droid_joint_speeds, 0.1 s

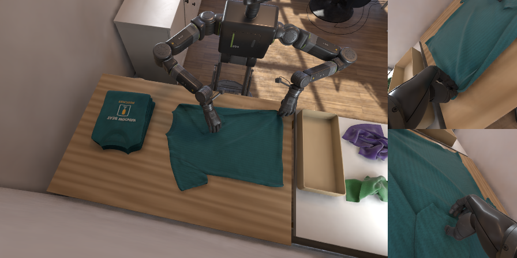R joints 96 39 -100 100 70 -46 28, 541 -80 21, 0 0 -100, 75 67 0, 32, tips 15 24 124, 21 71 125, 4 71 125, -13 71 122, -28 73 109. L joints 38 78 -38 137 54 -72 50, 384 285 32, -8 1 -100, -99 12 8, 0, tips 14 -42 124, 21 -55 127, 4 -54 126, -13 -47 121, -28 -49 109. Torso joints 209. Base. Camera 1037 -83 1070, -39 -9 -92, -21 98 -1

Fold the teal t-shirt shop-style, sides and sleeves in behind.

[0.00, -0.01, 0.00, -0.01, 0.01, 0.00, -0.01, 0.68, -0.001, 0.021, 0.000, -0.008, -0.016, 0.000, -0.008, -0.021, 0.000, 0.000, -0.025, 0.000, 0.000, -0.024, 0.000, 0.00, -0.01, 0.00, -0.01, 0.00, 0.00, -0.01, 1.00, 0.000, 0.000, 0.000, 0.000, 0.000, 0.000, 0.000, 0.000, 0.000, 0.000, 0.000, 0.000, 0.000, 0.000, 0.000, 0.000, 0.000, 0.000, 0.00]
